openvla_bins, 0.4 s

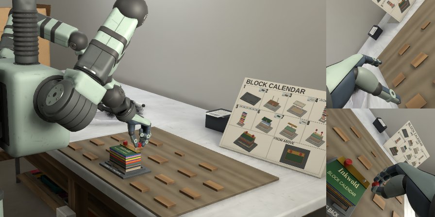R -77 111 1395, 1 96 29, 79 -19 58, 8, tips 12 28 105, 20 49 105, 5 49 106, -8 35 49. L -192 -19 1653, -3 97 25, -79 13 -60, 81, tips 13 11 103, 20 -85 105, 5 -90 106, -8 -34 55. Base. Camera 566, 4 -97 -25

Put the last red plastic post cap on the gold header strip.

118 128 143 128 128 128 0 128 128 128 128 128 128 128 128 128 128 128 128 128 128 128 128 128 128 255 128 128 128 128 128 128 128 128 128 128 128 128 128 128 128
